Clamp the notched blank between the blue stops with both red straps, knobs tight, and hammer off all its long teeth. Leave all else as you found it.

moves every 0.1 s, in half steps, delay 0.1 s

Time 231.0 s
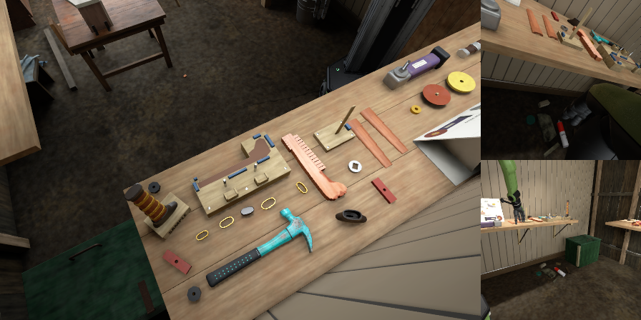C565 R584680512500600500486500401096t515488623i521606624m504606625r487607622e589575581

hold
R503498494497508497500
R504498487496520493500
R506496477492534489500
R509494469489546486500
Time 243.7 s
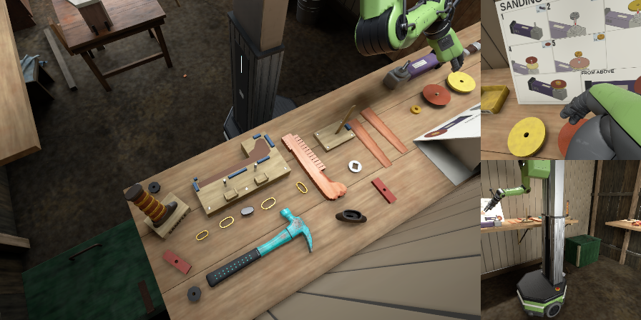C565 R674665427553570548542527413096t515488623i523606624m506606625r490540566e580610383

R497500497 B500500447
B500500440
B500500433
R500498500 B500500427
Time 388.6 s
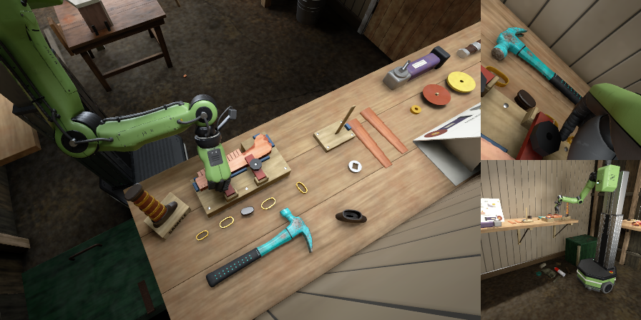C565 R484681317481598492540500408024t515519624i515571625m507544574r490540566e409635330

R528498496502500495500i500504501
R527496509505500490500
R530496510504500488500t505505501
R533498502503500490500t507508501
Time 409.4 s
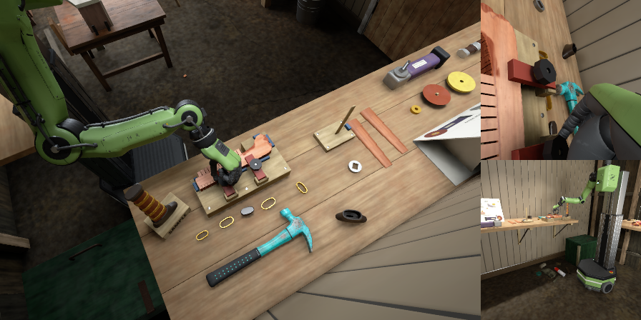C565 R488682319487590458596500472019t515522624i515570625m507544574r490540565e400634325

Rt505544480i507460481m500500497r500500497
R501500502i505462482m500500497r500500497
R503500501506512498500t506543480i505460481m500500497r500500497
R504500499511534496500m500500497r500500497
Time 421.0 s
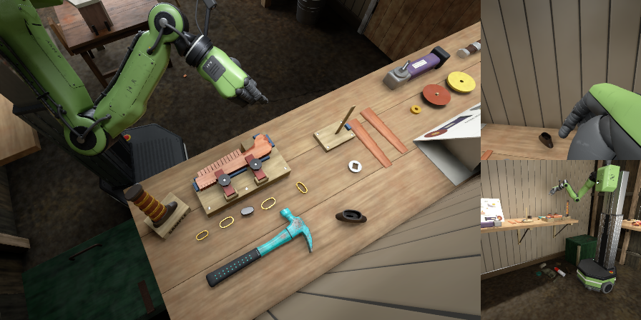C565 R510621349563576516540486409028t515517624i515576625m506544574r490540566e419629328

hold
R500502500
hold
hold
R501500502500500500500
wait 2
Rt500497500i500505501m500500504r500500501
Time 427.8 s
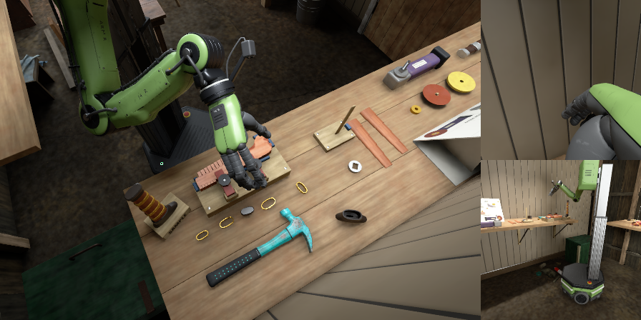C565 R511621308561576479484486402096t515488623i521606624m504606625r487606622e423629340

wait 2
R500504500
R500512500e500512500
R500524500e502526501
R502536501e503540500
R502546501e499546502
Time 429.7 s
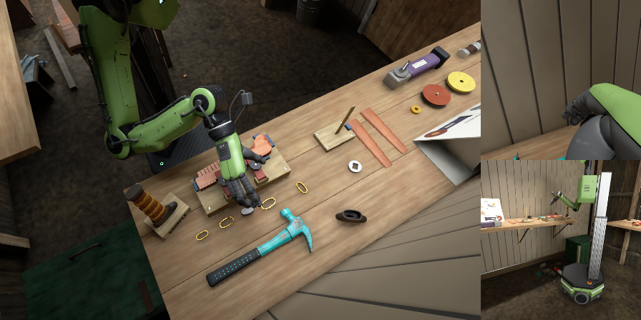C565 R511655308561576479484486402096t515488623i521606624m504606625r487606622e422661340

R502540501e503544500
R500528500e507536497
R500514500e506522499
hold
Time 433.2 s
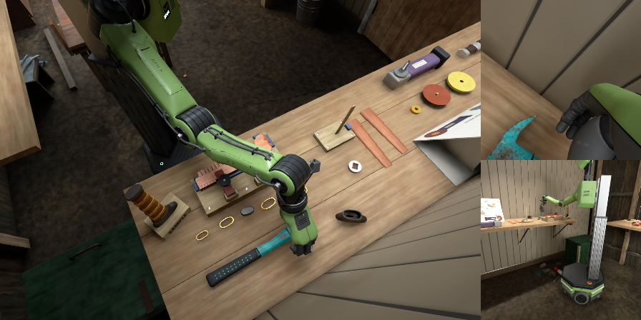C565 R535681283489599506547510412054t515512624i521581625m504582625r487582622e470649343

hold
R500528503497500498500t500501500i500499500m500499500r500499500
R499556504495500496500
R496570505495498496500
R498562503495498496500
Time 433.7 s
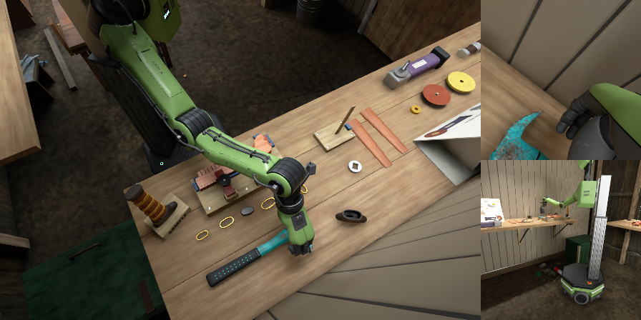C565 R535690284491600503547507412052t515513624i521580625m504581625r487581622e468654345

R499556504
R500546503
R500540500
R500534500
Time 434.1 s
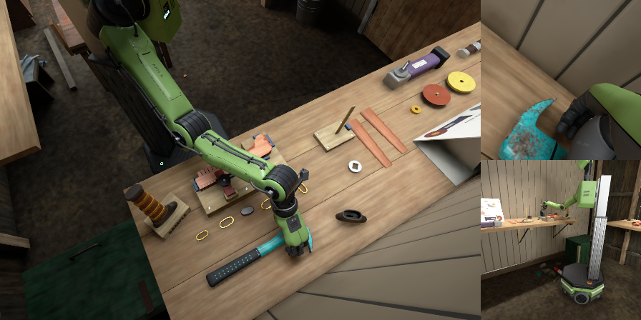C565 R534700284492600502548506412052t515513624i521580625m504581625r487581622e466658346

R500522500
R500508500498500499500
Ri500501500
R500502500500500500500t500504500i500496500m500496500r500496500
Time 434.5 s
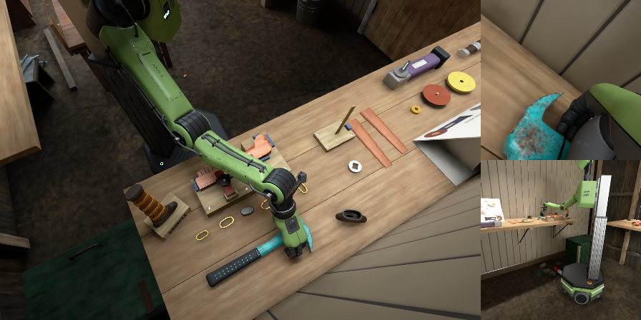C565 R534703284493600501548505412052t515513624i521580625m504581625r487581622e466659347

Rt500505500i500495500m500495500r500495500
Rm500495500r500495500
Rt500504500i500495500m500495500r500494500
Rt500504500i500495500m500495500r500494500
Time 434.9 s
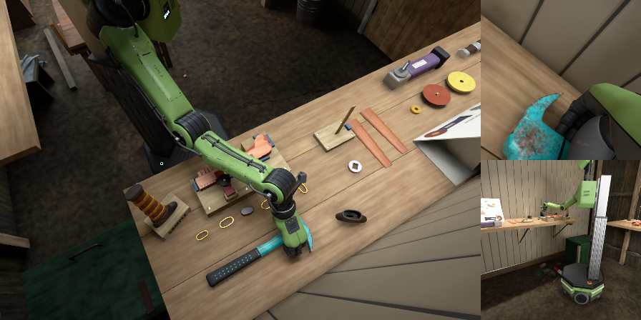C565 R535703284493600501548505412042t515518624i521575625m504575625r487575622e466659347

Ri500495500m500496500r500494500
Rt500503500i500495500m500496500r500494500
Rt500504500i500495500m500496500r500494500
Ri500495500m500496500r500494500
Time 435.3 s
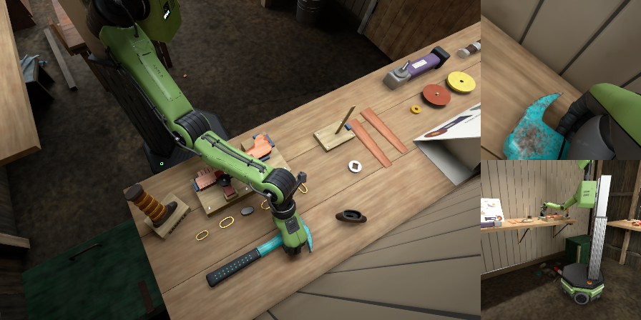C565 R535703284492600501548505412033t515522624i521570625m504569625r487568622e466659347

Rt500499500i500495500m500496500r500499499
Ri500495500m500501500
Rt500502500i500499500m499500500r500498499
Rt501520495i500491497m500495498
Rt503536488i500482494m500490497r500496499
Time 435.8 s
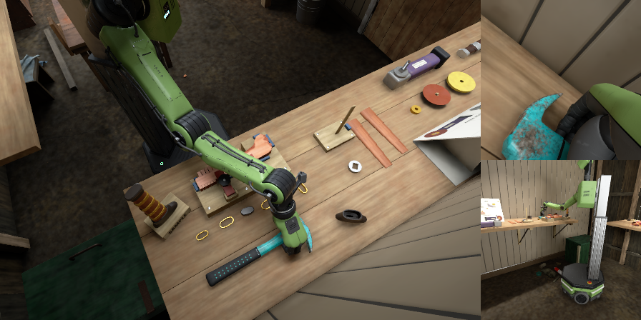C565 R535703284492600501548505412029t515523624i521566625m504567625r487566622e466659347

Rt506545480i499475490m501487495r501493498
Rt506543480
Rt506543480i499474490m501486495
hold
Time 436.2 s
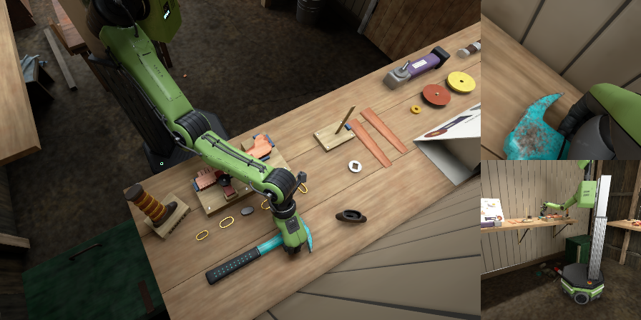C565 R535703284492600501548505413026t515525624i519566625m504566625r488566621e466659347

hold
R498492499
R498482499
R498470499t503542480i504473489r500494498
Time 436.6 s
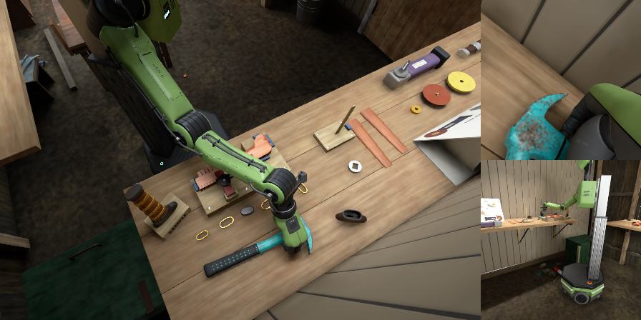C565 R535702284492600502548506413025t518526624i516566625m504566625r488564621e466659347

R498460499
R499458502
R499458502500500500500t499542480
R499472502
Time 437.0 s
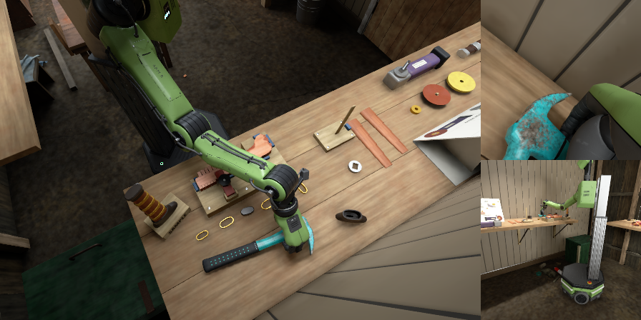C565 R535697284492600501548505412025t519526624i517566625m504565625r487563621e466658346

R500484500
hold
R499494502500500500500
Rt498542480i503472489r501496499
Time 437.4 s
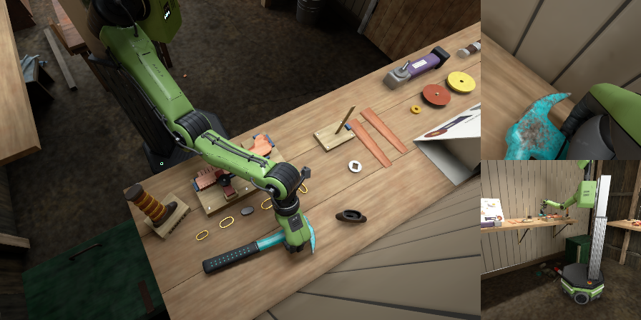C565 R535694284492600502547505412025t518526624i517566625m504565625r487563621e466657346

hold
hold
R498492503i497476491m500486494r500493498
hold
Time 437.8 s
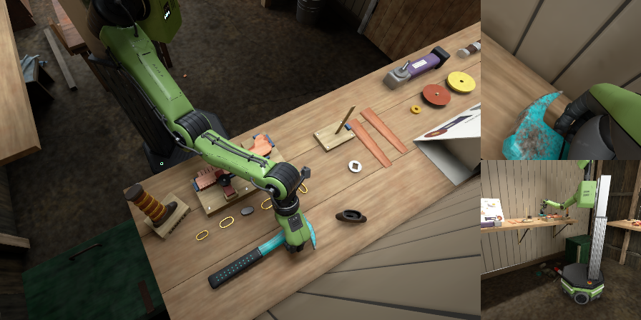C565 R535694284492600502547505412026t514524624i524564625m505566626r488566622e466657346

hold
hold
R497506500
R497516500t504544480
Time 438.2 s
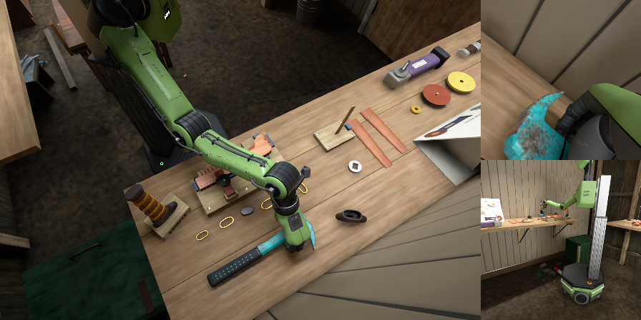C565 R535695284492600501547505412026t514525624i523565625m504566626r487566622e466657346

R497524500
R500524500
R500524500
R500524500t502534487i498482493m500489495r501494498
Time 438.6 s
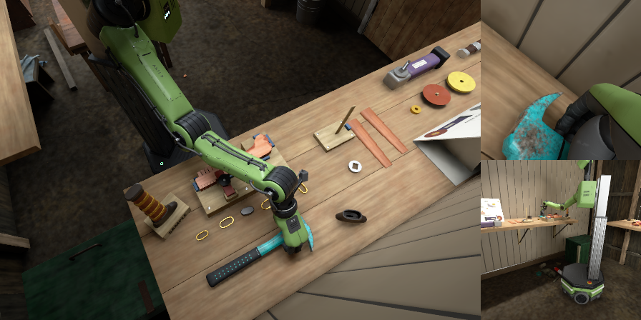C565 R534701284492600502548505412026t514525624i523565626m504566625r487565622e466658346

R502514501t500512497i499494498m500496499r500498500
Rt500499500i500501500m500501500r500501500
R502502504500500500500t500498500i501502500m500503500r500503500
R500502503t500498500i501503500m500504500r500504500
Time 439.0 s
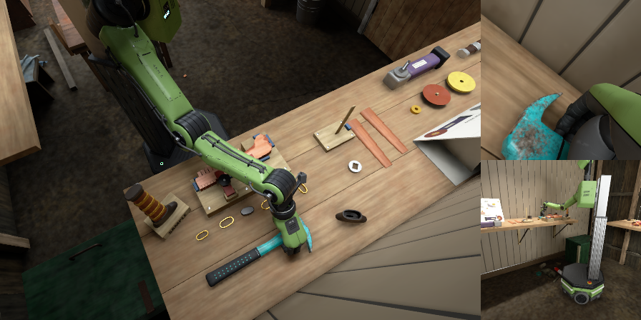C565 R534703284492600502548505412030t515522624i523567626m504567626r487566622e466659346

Rt500497499i500504500m500504500r500504500
Rt500492500i499512500m500510500r500510500
Rt500494500i499512500m500507500
Rt501497501i498511500
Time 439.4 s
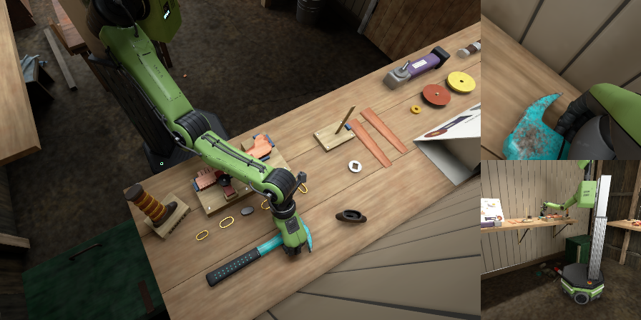C565 R534703284492600501548505412043t514516624i522574625m504575626r487575622e466659347

Rt501500500i498507499
Rt500501500
R494500498499496504500t500501500i499502500
R488498496497494508500i499500500
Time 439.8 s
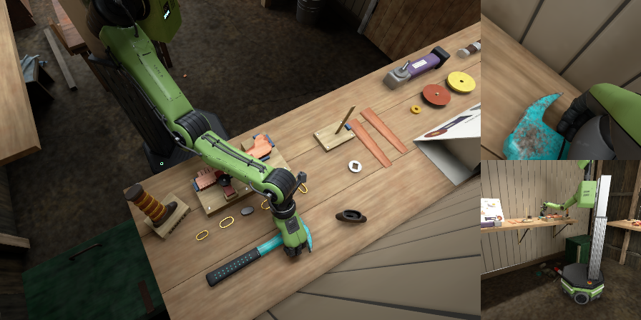C565 R534703284491600501549505413049t515516624i520582625m504577626r487578622e466659347

R485500494i500498501
R489502495498498503500i500497500
R494502498i500497501
Ri500497500
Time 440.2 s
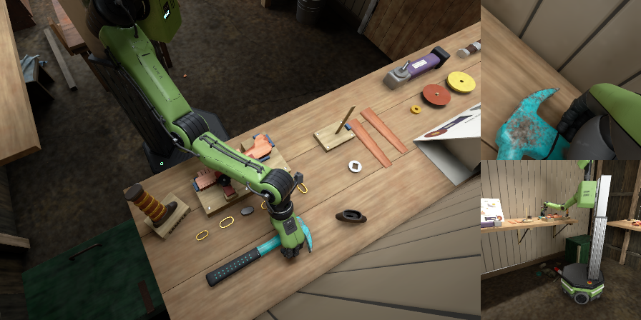C565 R532703283489599499551505414048t515516625i520581625m504577626r487578622e464660346

Ri500496500
Rt500504500i501496500m500495500r500496500
Rt500505500i501495500r500495500
Rt500505500i501495500m500495500r500495500
Rt500504500i500495500m500495500r500495500
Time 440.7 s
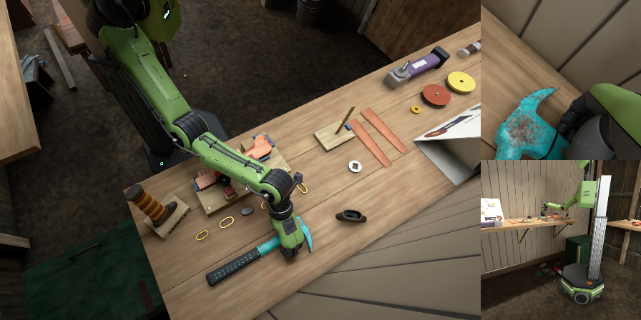C565 R532703283489599499551505414040t515520625i521577625m504573626r487574622e464660346

Rt500504500i500495500m500495500r500495500
Rt500504500i500495500m500494500r500495500
Rt500505500i500494500m500494500r500495500
Rt500505500i500494500m500500499r500495500
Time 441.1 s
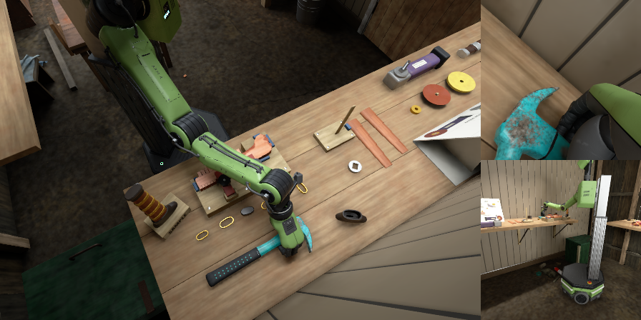C565 R532703283489599499551505414032t515524625i521573626m504568626r487569622e464660346

Rt500500499i500494500r500495500
Ri500494500r501500500
R499504502t500510498i500495499m500497499r501497499
Rt502528492i500486496m500492498r501495498
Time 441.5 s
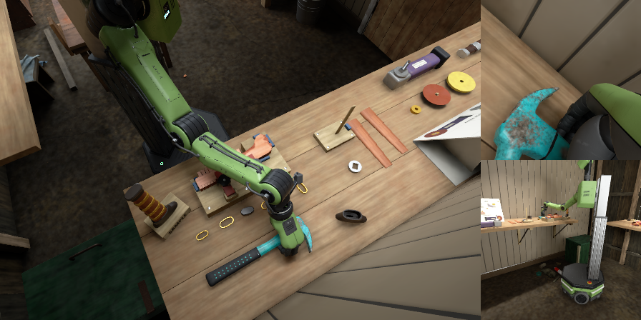C565 R532703283488599499551505414029t515524624i521568626m504568625r487566622e464660346

Rt505542482i499478491m500488496r500494498
Rt506544478i499475490m501486495r500493498
Rt506544478i499475490
Rr501492498
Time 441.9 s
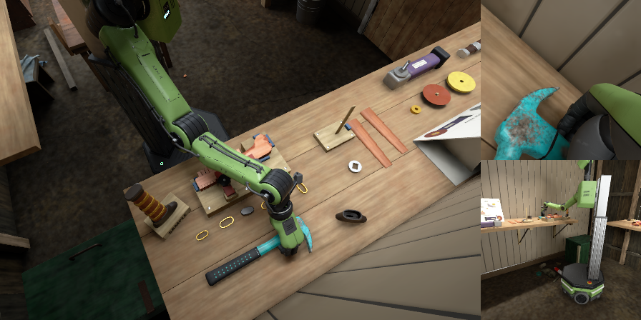C565 R531703283488599499551505414024t515528624i521567625m504567625r487565622e464660346

Ri499474490
hold
hold
R503494502
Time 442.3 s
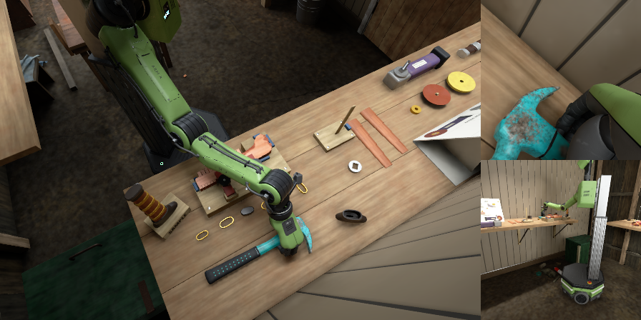C565 R531703282488599499551505414024t517528624i523567626m505567625r488565622e464660346

R503486502
R503474502
R502462501
R500456500498502499500
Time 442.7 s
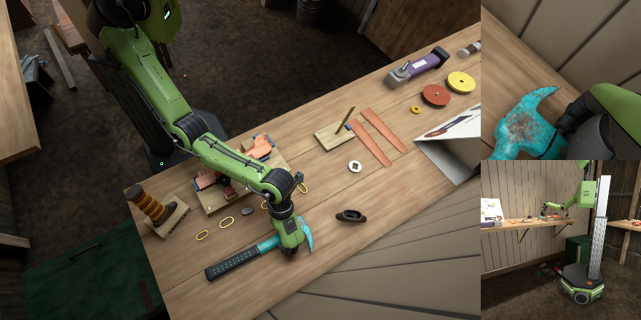C565 R532701283488599500550506414024t518528624i524567626m505566625r488564622e464660346

R500456500
R502470501
Rt502544478
hold
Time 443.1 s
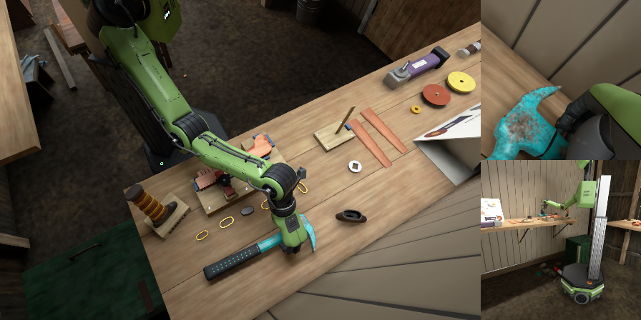C565 R532694283488599499550505413024t518528624i524567626m505566625r488564622e465658345

hold
hold
R500488500e500492500
R500480500e500484500
R499468502e500472500
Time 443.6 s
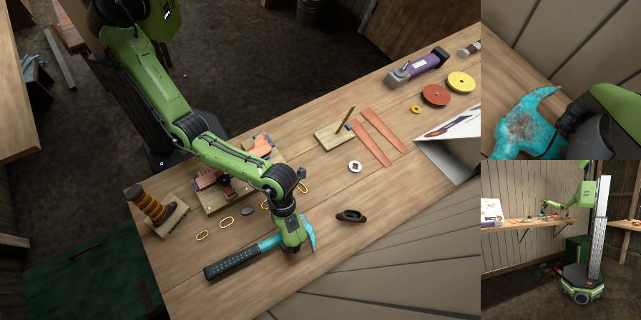C565 R532694283488599499550505413024t518528624i524567626m505566625r488564622e465658345

R500460503e500464500
R500450503e501458498
R500442503e501456498
R499446502e501456498
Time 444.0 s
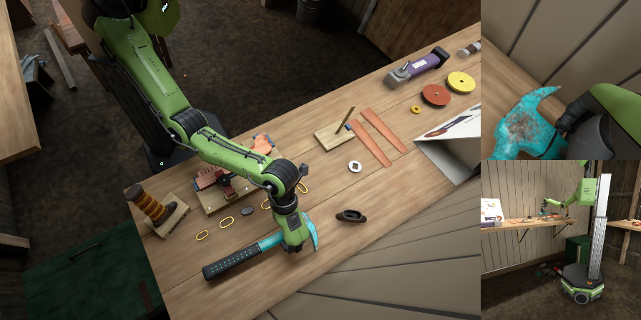C565 R532687283488599499550505413024t518528624i524567626m505566625r488564622e465651345

R500450500t501543478i496474489e501456498
R499456502e500458500
R502452501e500456500
R500452503e500456500
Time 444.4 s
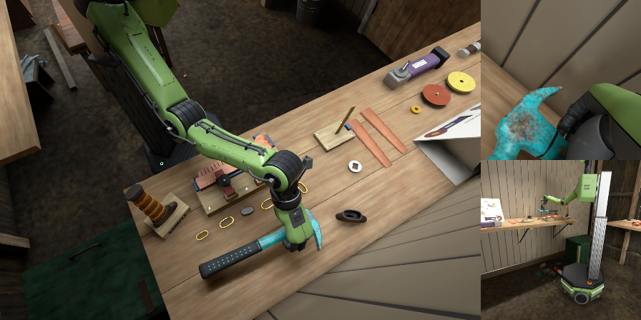C565 R531677283488599499550505413024t517528624i520567625m505566625r488563622e465640345

R500452503e500456500
R500452503e500456500
R499454502e500458500
R499454502e500458500
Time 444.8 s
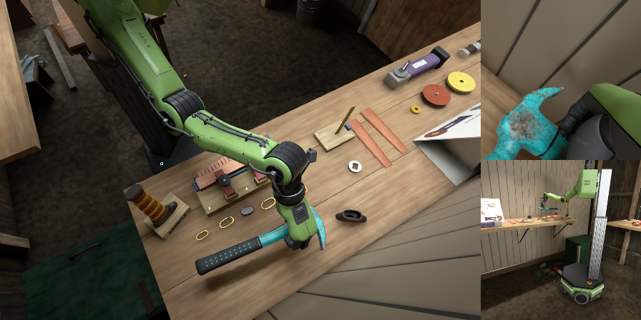C565 R532669283488599499550505413024t517528624i520567625m504566625r488563622e465633345

R499454502e500458500
R500452503t500543478m500487494r501494498e500456500
R500452503e500456500
R500452503e500456500
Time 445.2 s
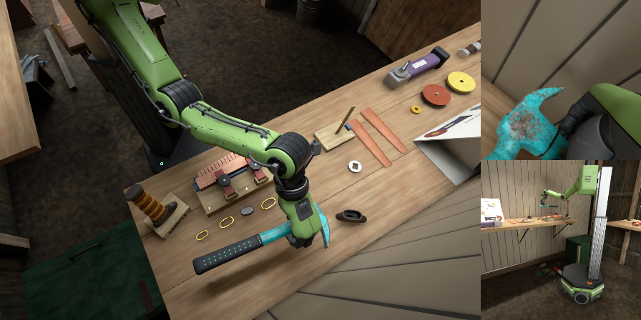C565 R532659283488599499550505413024t517528624i519567625m504566625r488563622e465622345

R499452502e501456498
R499452502e501456498
R499452502e501456498
R500452503e500456500
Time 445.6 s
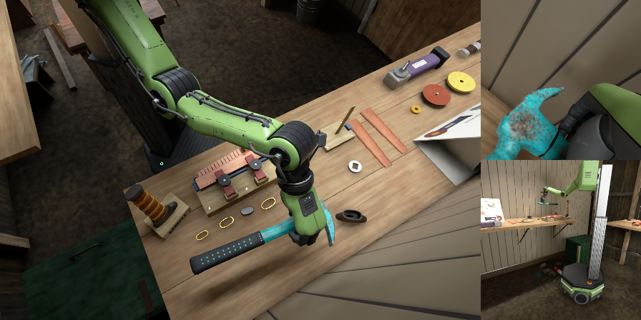C565 R532650283488599499550505413023t517528624i519567625m504566624r488563621e465613345

R500452503e500456500
R500452503t499543479e500456500
R499454502e500456500
R499462502e500458500
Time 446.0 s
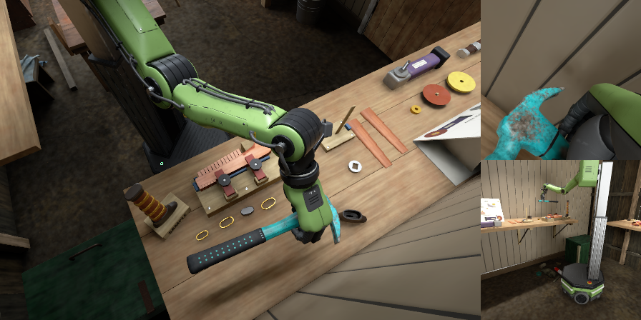C565 R532641283488599499550505413024t516528624i519567625m504566624r488563622e465604345

R499472502e499468502
R500482503e499482502
hold
hold
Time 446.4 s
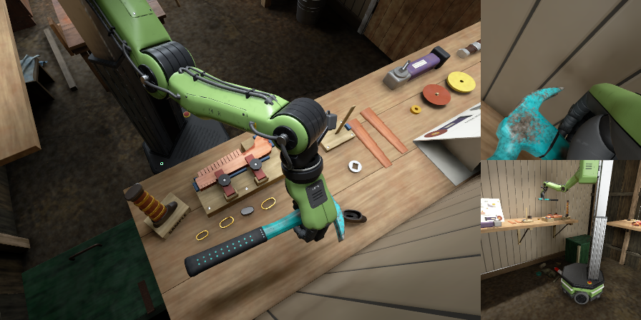C565 R532637283488599499550505413024t516528624i519567625m504566624r488563622e465600345

hold
R499492502
hold
B500500503
B500500512
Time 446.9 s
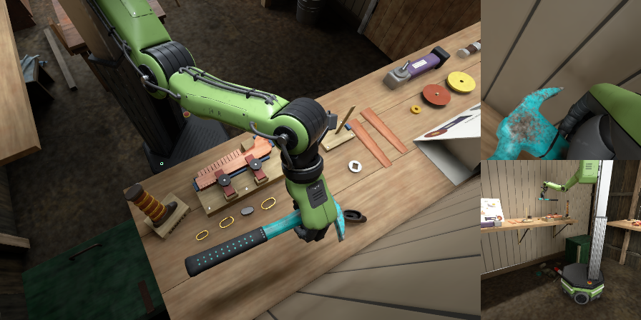C565 R532637283488599499550505413024t516528624i519567625m504566624r488563622e465600345

B500500527
R504494505 B500500542
R505494506500498500500 B500500555
B500500564
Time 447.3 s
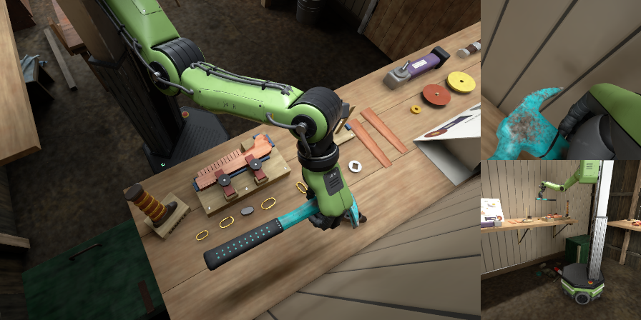C565 R546637293488599498557506418024t516528624i519567625m504566624r488563622e476600351

R500492506 B500500572
Rt499543479r500494498 B500500576
R498492504 B500500577
B500500576
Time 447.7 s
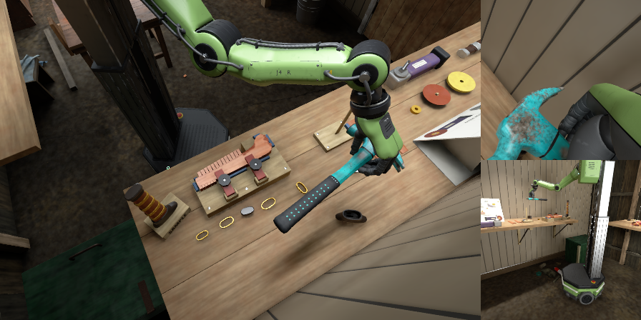C565 R575637324489599496573505432024t515528624i519567625m504566625r487563622e495600366

B500500572
B500500565
B500500555
R496494497 B500500544
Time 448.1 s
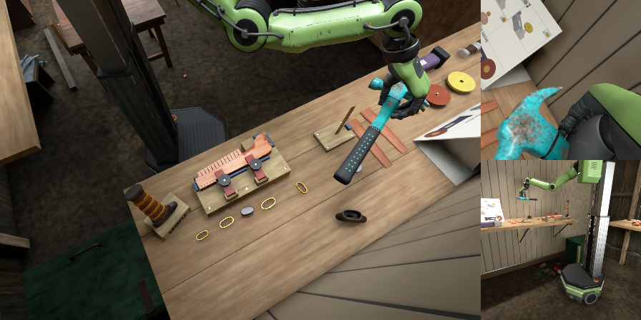C565 R597637359490599493586506449024t515527624i519567625m504566625r487564622e509600383

B500500530
R497494497 B500500516
R497494497
hold
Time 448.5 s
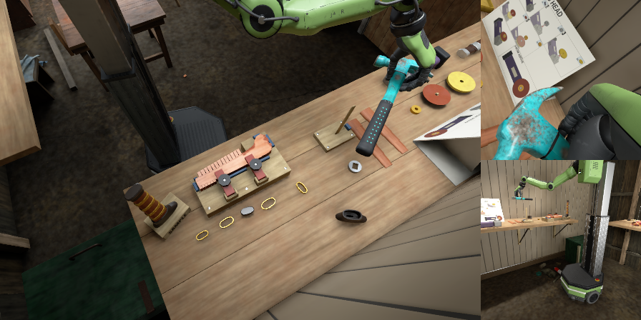C565 R603637373490599492589505455024t515527624i519567625m504566625r487564622e513600388

hold
hold
hold
R478500500503512503500
